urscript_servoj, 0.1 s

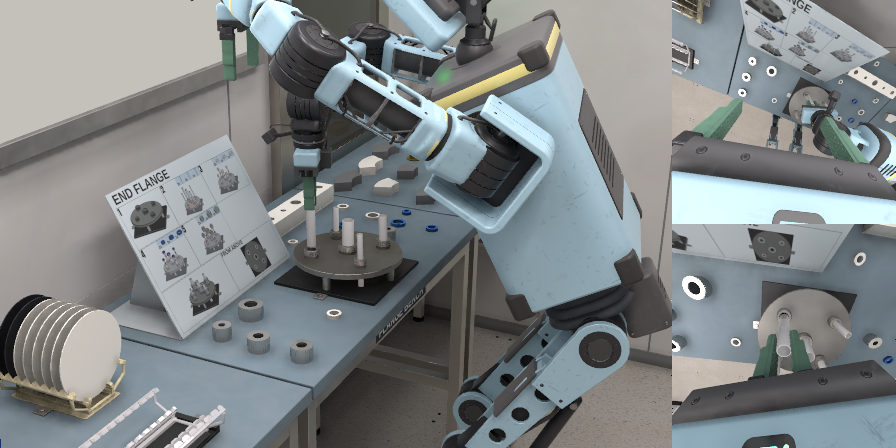R joints 128 13 -100 102 -81 80 -102, 436 3 173, -1 1 -100, 15 -99 -1, 17. L joints 150 21 -86 68 -66 115 -127, 520 141 481, 0 0 -100, 0 -100 0, 110. Torso joints 401. Base. Camera -121 1867 908, 24 -90 -37, -97 -26 -1
servoj([2.2317, 0.2319, -1.7502, 1.7751, -1.4103, 1.3956, -1.7812]) # right
rq_move(215) # right
servoj([2.6116, 0.3670, -1.4936, 1.1809, -1.1568, 2.0108, -2.2132]) # left
rq_move(0) # left
set_torso([0.401])
set_base([0.000, 0.000, 0.0000])

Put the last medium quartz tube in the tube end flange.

servoj([2.2138, 0.2308, -1.7627, 1.7767, -1.4310, 1.3808, -1.7777]) # right
rq_move(224) # right
set_base([0.000, 0.000, 0.0001])
